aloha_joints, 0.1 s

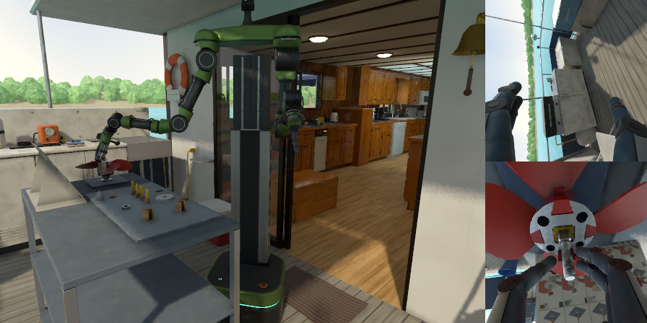R joints 69 19 80 -20 -61 -111, 305 -793 149, 39 -18 -90, 56 82 8, 28, tips 0 -23 146, 12 23 147, -12 21 147. L joints 13 -14 140 0 -98 0, 495 312 332, 91 20 -37, -36 -8 -93, 126, tips 0 75 145, 12 -74 147, -12 -74 147. Torso joints 798. Base. Camera 1697 360 456, -96 -22 -20, -23 97 0
[0.218, -0.250, 2.450, -0.002, -1.703, -0.001, 1.00, 0.000, 0.075, 0.145, 0.012, -0.074, 0.147, -0.012, -0.074, 0.147, 1.213, 0.338, 1.390, -0.342, -1.067, -1.942, 0.22, 0.000, -0.023, 0.146, 0.012, 0.023, 0.147, -0.012, 0.021, 0.147, 0.798, 0.000, 0.000, 0.000]

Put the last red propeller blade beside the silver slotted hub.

[0.219, -0.250, 2.450, -0.001, -1.704, -0.001, 1.00, 0.000, 0.075, 0.145, 0.012, -0.074, 0.147, -0.012, -0.074, 0.147, 1.213, 0.338, 1.429, -0.335, -1.104, -1.957, 0.22, 0.000, -0.023, 0.146, 0.012, 0.022, 0.147, -0.012, 0.022, 0.147, 0.798, 0.000, 0.000, 0.000]
